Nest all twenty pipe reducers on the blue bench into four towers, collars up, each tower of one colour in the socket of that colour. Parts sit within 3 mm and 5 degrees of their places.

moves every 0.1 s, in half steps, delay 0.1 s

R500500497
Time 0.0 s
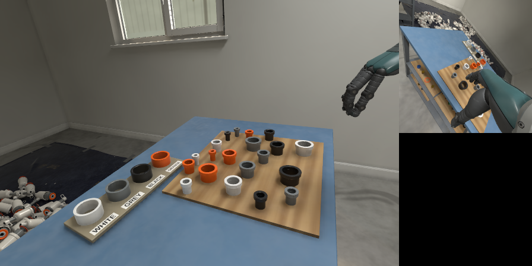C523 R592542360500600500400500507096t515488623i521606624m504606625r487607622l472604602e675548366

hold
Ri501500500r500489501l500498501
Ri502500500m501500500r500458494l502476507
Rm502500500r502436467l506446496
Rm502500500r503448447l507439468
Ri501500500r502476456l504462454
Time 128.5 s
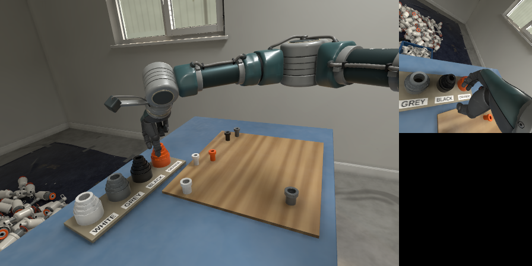C523 R464570391500600502453498588040t515519624i524574625m507574625r490540565l479539559e560518381

R594506461497458500500e611500527
R597508462499460498500e611500521
R595506463499460498500
R595506463499458498500
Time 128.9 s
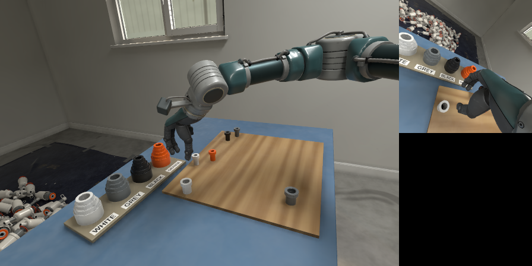C523 R483571384499600502429498571040t515519624i524574625m507574625r490540566l478539560e583517387

R595506463497458500500
R594506461497460500500
R594506461499460498500
R595506463500458500500
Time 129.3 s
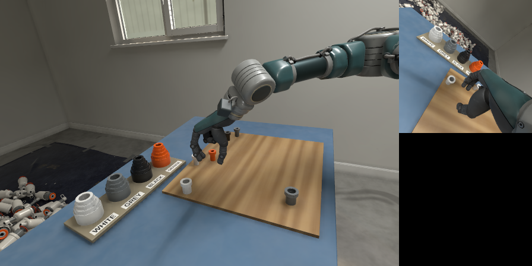C523 R503572376499600501412499547040t515519624i524574625m507574625r490540566l478539560e606517387

R595506463498458501500
R595506463497460500500e604494459
R593506464499460498500e599498452
R592510463499460498500e597494446
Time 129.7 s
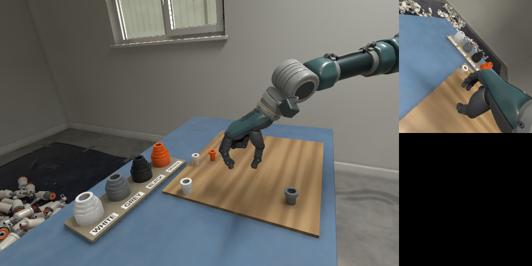C523 R523574369499600501402499519040t515519624i524574625m507574625r490540566l478539560e628516380

R595518463499462498500e592488440
R593526464499466498500e586482438
R571532471500476500500e558486451
R544536482500486500500e531490471
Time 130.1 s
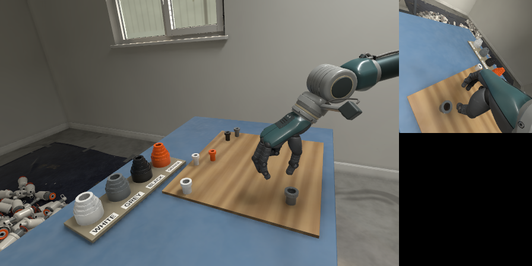C523 R542577362500600501400500493040t515519624i524574625m507574625r490540566l478539560e647514369

R518526491499492498500e510500490
Re502498499
hold
hold
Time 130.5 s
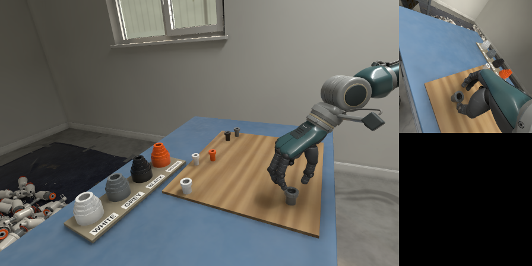C523 R548582360500600500401500485040t515519624i524574625m507574625r490540566l478539560e651513365

hold
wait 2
R497502500
hold
hold
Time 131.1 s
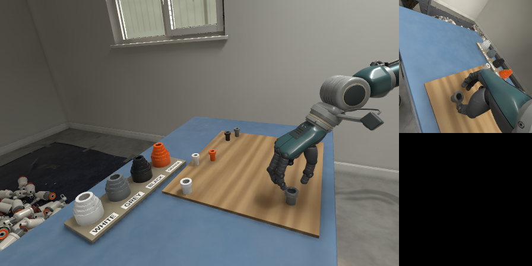C523 R548582360500600500401500485040t515519624i524574625m507574625r490540566l478539560e651512365

hold
R499512496
R498524494
R499528496
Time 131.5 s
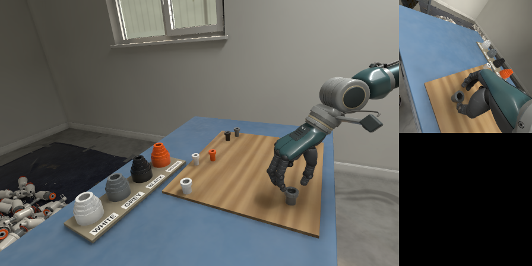C523 R548584360500600500401500485040t515519624i524574625m507574625r490540566l478539560e650512365

R500526497t500503500i499497500m500497500
R499518498t500508500i499491500m500491500
R498508497t500512500i500488500m500488500
R498502497t500506500i500494500m500495500
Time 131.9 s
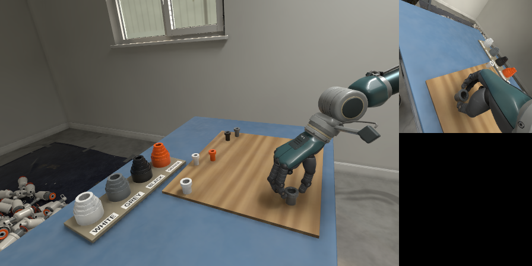C523 R548589360500600500401500485030t515524624i523569625m507569625r490540566l478539560e649512367

Rt500504499i500499499m499499499r500501499l500500499
Rt501510497i499498499m499498498r500500497l501500497
Rt501513496i499496498m499495497
R499496498t501511497i499495499m500495498r500500497l501501497
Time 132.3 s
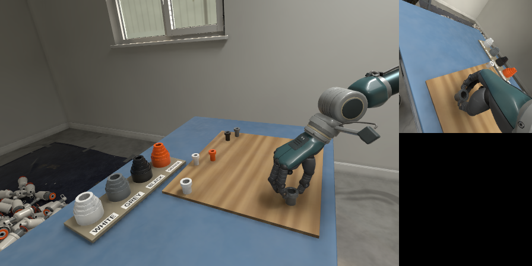C523 R548589360500600500401500485025t515527624i524567625m506567625r490540564l479539558e649512367

R499476498t501511497i499492498m500493498r500500497l501501497e511504492
R496450498500502500500e513504488
R480428500500506500500r500500497l500500498e503504498
R458420504500512500500m500495498r500501497l500500498e480506517
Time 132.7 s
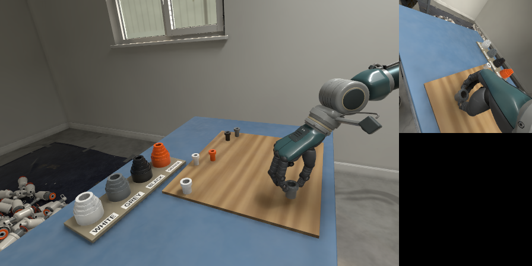C523 R547582360500600500401500486024t515528624i524567625m506566625r490540561l479540555e650513366

R424438510500520500500e443510548
R398462515500526500500t500512497r500501498l500501498e406512569
R383480518500530500500e384510573
R380486518500532500500e377512566
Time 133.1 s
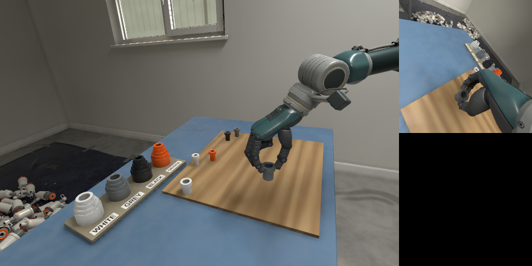C523 R531571363500600500400500502024t515528624i524567625m506566625r490541558l479540552e639514374

R384488515502536499500r500501499l500501499
R386490516503538500500
R389490516503540500500
R389490516501540502500r499501499
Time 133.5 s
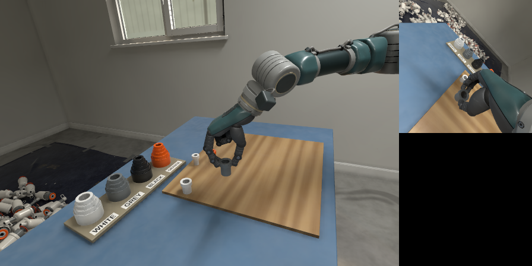C523 R506568366500600500404500527024t515528624i524567625m506566625r490542557l478542551e613517386

R388490517501540502500
R388490517503540500500e372502500
R389490516503540500500e373498488
R389488516503542500500e376496479
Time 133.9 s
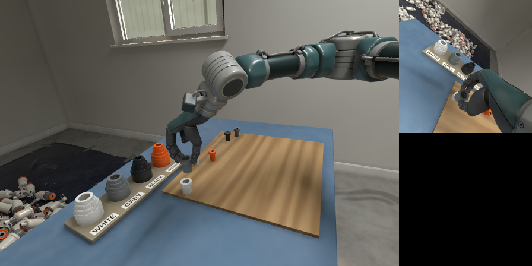C523 R483567370500600500415500553024t515528624i524567625m506566625r490542556l478542551e586518388

R390490518503542500500
R390490518503540500500
R390492518501540502500
R390494518501540502500
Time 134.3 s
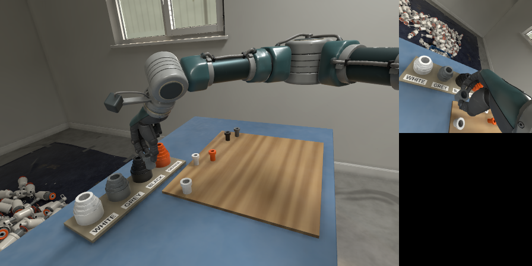C523 R459565373500600500434500575024t515528624i524567625m506566625r490542556l478542551e559517381

R393502518503540500500e380498421
R402512517503536500500e388496412
R431526512503526500500e415508424
R463536508501516502500
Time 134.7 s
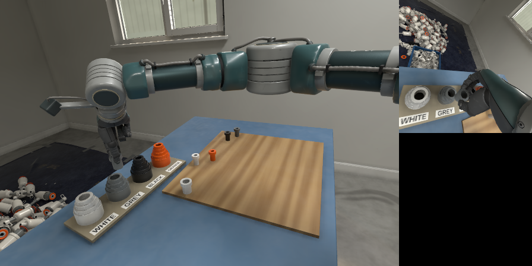C523 R438566376501600500457500590024t515528624i524567625m506566625r490542556l478542551e535517365

R489528506501508502500
R500512503
hold
hold
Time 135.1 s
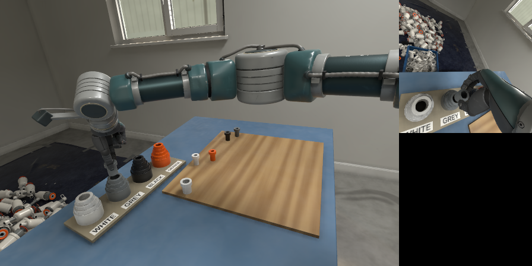C523 R435571377500600500462500592024t515528624i524567625m506566625r490542556l478542551e529519359

hold
hold
R506498498
hold
hold
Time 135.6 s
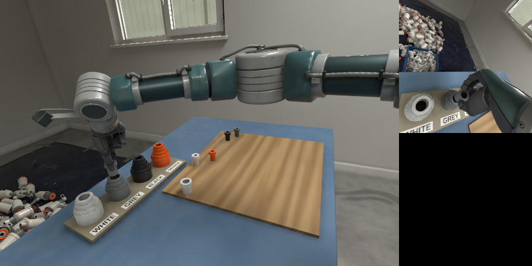C523 R435571377500600500461500592024t515528624i524567625m506566625r490542556l478542551e529519359

hold
R502504496501500502500
R502510496502500503500
R503514498
R503516498
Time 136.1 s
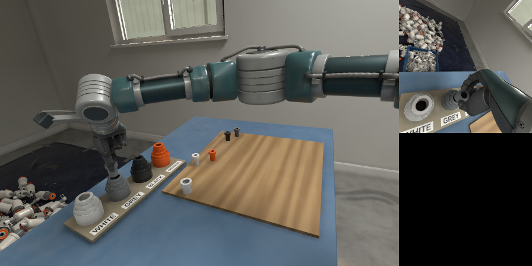C523 R435572377499600501461499592024t515528624i524567625m506566625r490542556l478542551e530520360

R503520498
R502522499t501509498i499494499m500496499
R502520499t500503500i500498500m500499500
R500516497t500499500i500501500m500501500
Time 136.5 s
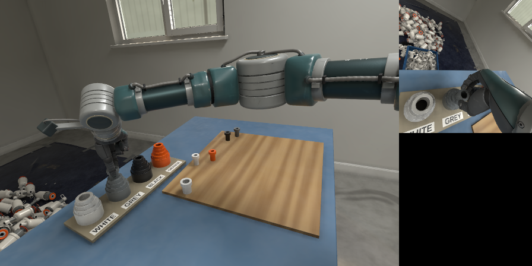C523 R435576377499600501461499592024t515528624i524567625m506566625r490542556l478542551e530522360

R502510496t500499500i500502500m500501500
R502504496t500499500i500502500m500502500
Rt500498500i500503500m500503500
Rt500495500i500505500m500506500r500499501l500499501
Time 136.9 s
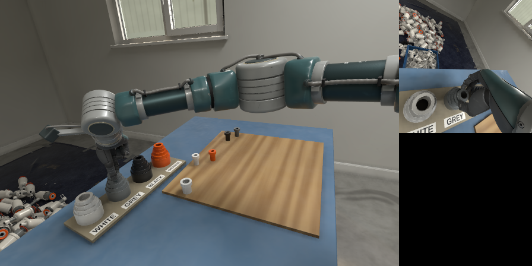C523 R435579377499600501462499592028t515525624i524569625m506568625r490542556l478542551e530523359

Rt500495500m500507500r500497503l500500503
Ri500503500r500498506l500499503
Rm500502500l501498506
R503494498t501499500
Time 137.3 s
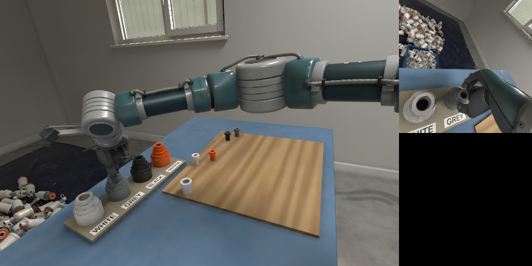C523 R435579377499600501461499592038t514521624i524573625m506574625r490540559l478541553e530524359

R503476498r500500502l500500503
R510458497500498500500r500500502l500500502
R540450497500492500500
R573456497500486500500t500499500i500501500r500500502e572476568
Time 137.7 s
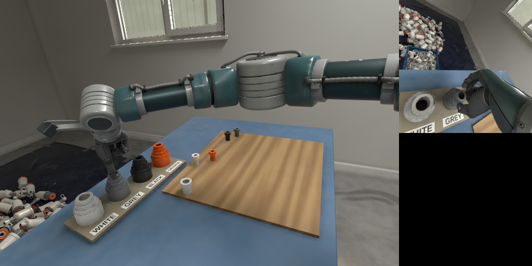C523 R435575377499600501461499592039t515520624i524574625m506575625r490540563l478540558e530522360

R596470497500482500500r500500502l501500501
R606486495499480498500
R609494495498478497500
R609500495498478497500
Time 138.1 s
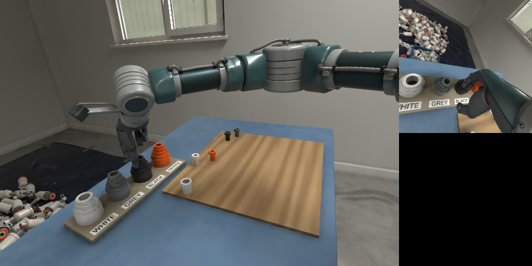C523 R453568377498600501450498587040t515519624i524575626m506575625r490540565l479539559e548518375

R609506495499478498500
R604516494499480498500e605496536
R586536495499484498500
R562556496499488498500
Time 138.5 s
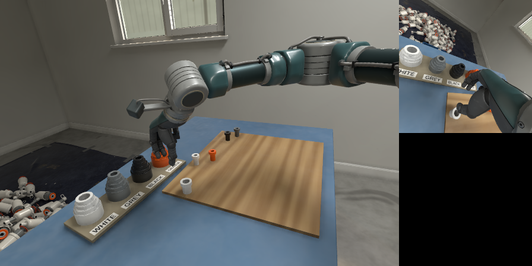C523 R474570377499600501438498578040t515519624i524575626m506575625r490540566l479539560e570519385

R533562497500492497500
R513550498
R503528498
hold
